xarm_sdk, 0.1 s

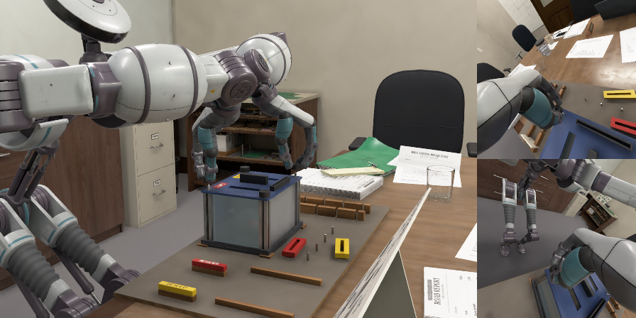R 587 -114 932, 0 0 -100, -70 72 0, 17, tips 22 38 154, 34 76 154, 9 75 155. L 727 76 933, 0 0 -100, -67 -74 0, 17, tips 21 -40 153, 34 -78 155, 8 -77 154. Base. Camera 1177 -1154 1223, -43 88 -21, 90 44 -1
right.set_servo_cartesian([586.9, -113.8, 932.5, 179.9, 0.0, -135.7])
right.set_gripper_position(120)
right.move_thumb(22.0, 38.3, 153.8)
right.move_index(34.1, 75.7, 154.4)
right.move_middle(9.1, 75.4, 154.7)
left.set_servo_cartesian([727.0, 76.1, 933.1, -179.9, 0.0, -42.4])
left.set_gripper_position(119)
left.move_thumb(21.4, -40.2, 153.3)
left.move_index(33.7, -77.6, 154.6)
left.move_middle(8.5, -77.0, 154.0)
base.move(0.0, 0.0, 0.0)

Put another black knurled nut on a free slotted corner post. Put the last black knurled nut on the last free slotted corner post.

right.set_servo_cartesian([586.9, -113.3, 931.4, 179.9, -0.1, -135.7])
right.set_gripper_position(15)
right.move_thumb(22.7, 44.3, 152.6)
right.move_index(33.6, 73.1, 153.8)
right.move_middle(8.8, 71.6, 153.1)
left.set_servo_cartesian([727.1, 75.1, 931.5, -179.9, 0.0, -42.4])
left.set_gripper_position(13)
left.move_thumb(21.4, -44.3, 152.3)
left.move_index(33.0, -75.6, 153.6)
left.move_middle(8.4, -74.6, 153.0)
base.move(0.2, 0.0, 0.0)
